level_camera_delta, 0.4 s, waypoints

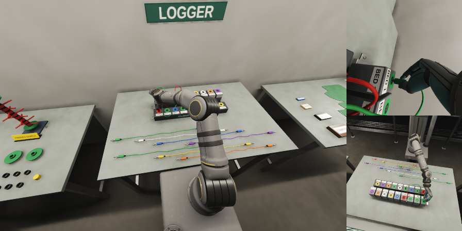R -120 568 675, 26 70 66, -85 -17 50, 0, tips 8 33 103, 13 50 105, 6 38 52. Base. Camera 1546, 0 77 64, 100 0 0

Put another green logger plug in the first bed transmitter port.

R502516502500501500501t511535478i508465476m500500500 B500500500
